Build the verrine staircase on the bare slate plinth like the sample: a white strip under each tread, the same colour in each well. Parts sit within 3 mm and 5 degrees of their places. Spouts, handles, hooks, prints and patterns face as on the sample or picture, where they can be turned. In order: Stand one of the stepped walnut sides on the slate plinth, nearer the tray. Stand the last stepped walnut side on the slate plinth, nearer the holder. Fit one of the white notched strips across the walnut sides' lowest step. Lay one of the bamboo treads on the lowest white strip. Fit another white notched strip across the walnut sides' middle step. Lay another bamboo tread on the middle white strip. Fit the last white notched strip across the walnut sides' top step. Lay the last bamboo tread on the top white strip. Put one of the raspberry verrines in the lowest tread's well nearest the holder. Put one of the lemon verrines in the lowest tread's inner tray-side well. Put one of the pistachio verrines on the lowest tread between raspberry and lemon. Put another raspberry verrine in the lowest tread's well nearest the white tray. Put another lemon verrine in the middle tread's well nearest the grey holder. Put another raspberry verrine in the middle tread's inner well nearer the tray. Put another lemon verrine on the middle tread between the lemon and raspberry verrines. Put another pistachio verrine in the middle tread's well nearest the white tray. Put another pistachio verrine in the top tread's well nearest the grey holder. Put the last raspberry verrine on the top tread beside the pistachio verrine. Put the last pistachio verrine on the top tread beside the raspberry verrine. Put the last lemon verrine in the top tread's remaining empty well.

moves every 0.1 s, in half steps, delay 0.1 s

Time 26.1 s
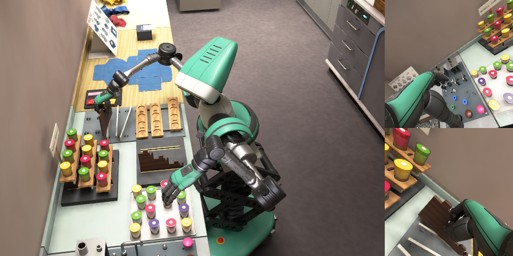C540 R383794631496600500400496493001t516538624i522555626m504553625r487549622l472550610e456750705 L483748461499600500597501525096t515512623i521394624m504394625r487393622l472396602e558766476

R563492470501538504500
R564494468501538504500
R564496468501538504500e476464462
R565498467501538504500e474460453
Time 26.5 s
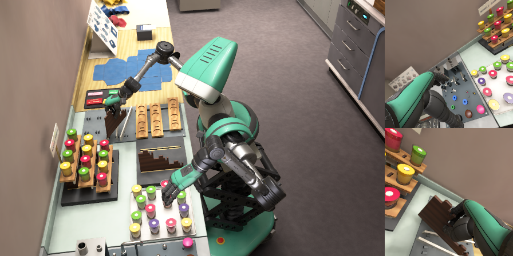C540 R396793625493600502403492521001t516538624i522555626m504553625r487549622l472550610e452744700 L483748461499600500597501525096t515512623i521394624m504394625r487393622l472396602e558765476

R565500467501538504500e471460445
R564502468500538503500
R563500467500538503500
R565502467500538503500e480450422
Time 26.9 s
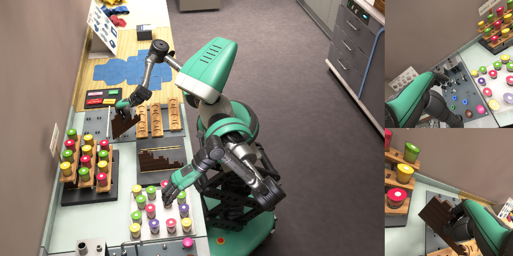C540 R409793618490599505413489547001t516538624i522555626m504553625r487549622l472550610e445737688 L483748461499600500597501525096t515512623i521394624m504394625r487393622l472396602e558766476

R565502467501538504500e491434414
R565502467501540504500e497438411
R565502467500540503500e502446408
R565504467500538503500e509452410
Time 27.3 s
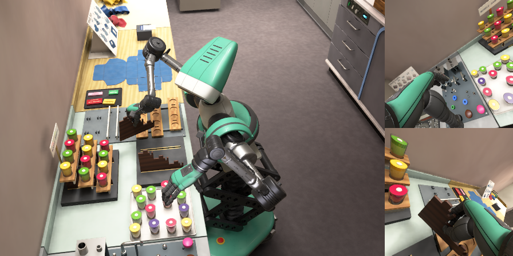C540 R422794611488599509430485570001t516538624i522555626m504553625r487549622l472550610e444724670 L483748461499600500597501525096t515512623i521394624m504394625r487393622l472396602e558766476

R564504468500538503500e509464412
R564506468501538501500e516466414
R565506467500538503500e521470415
R565510467500538503500t499515495i498488496e515484421
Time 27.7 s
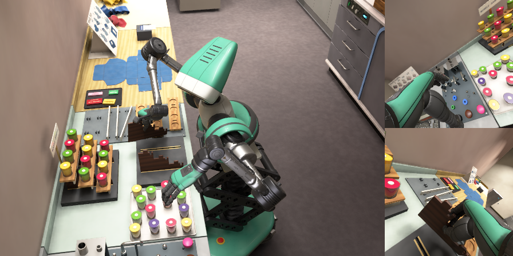C540 R435795605487598513453482586001t516538624i522555626m504553625r487549622l472550610e447716651 L483748461499600500597501525096t515512623i521394624m504394625r487393622l472396602e558766476

R563512470499538501500e508498431
R547514476500528500500
R527512485500516500500
R513508493499508499500
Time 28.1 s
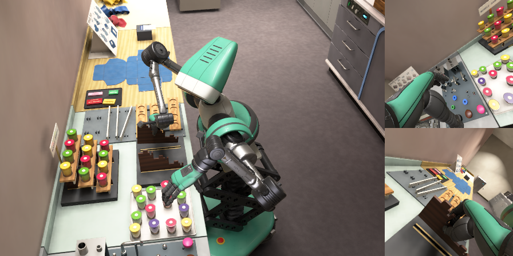C540 R445797600487598517472480594001t515538624i521555626m504553625r487549622l472550610e448716640 L483748461499600500597501525096t515512623i521394624m504394625r487393622l472396602e558766476

R506504497
hold
hold
R500500500
hold
